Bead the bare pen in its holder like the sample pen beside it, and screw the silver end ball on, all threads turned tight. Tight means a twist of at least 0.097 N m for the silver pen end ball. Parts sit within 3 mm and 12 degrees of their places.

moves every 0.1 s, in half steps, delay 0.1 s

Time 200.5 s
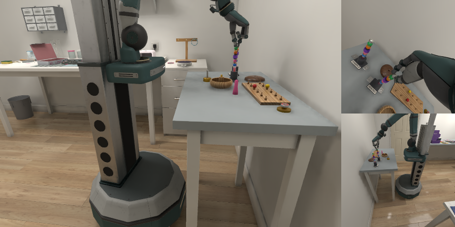C523 R576515488500600500600500500000t505540624i525555626m507544574e469421484

Rt506503499i496497498
Rt507503499i496497498
Rt508503498i496497498
Rt508503499i496496499
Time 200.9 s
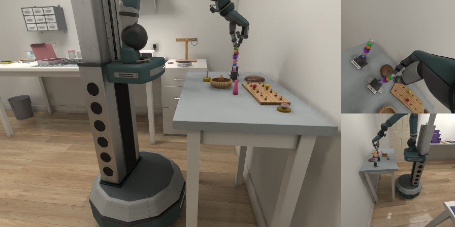C523 R576515488500600500600500500000t508538625i521556626m507544574e469421484

Rt508504499i497496499
Ri498496499
Rt506504499
Rt504495500i499505500
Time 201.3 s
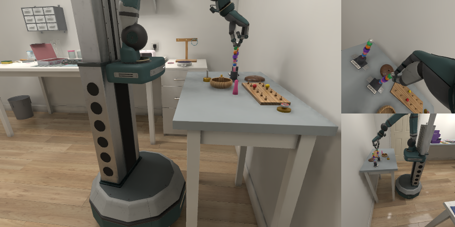C523 R576515488500600500600500500000t512538624i516556626m507544574e470421484

Rt503492500i499508500
Rt501492500i500507500
Rt495497500i504503500
Rt490501500i509499500
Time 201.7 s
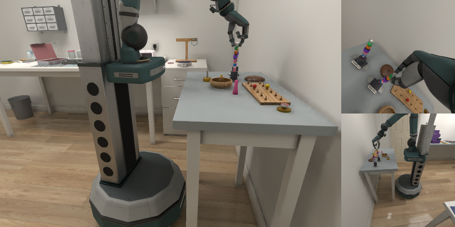C523 R576515488500600500600500500007t515531624i516563626m507544574e469421484

Rt489505500i511495500
Rt492507500i507494500
Rt498507500i502493500
Rt504508500i497493499
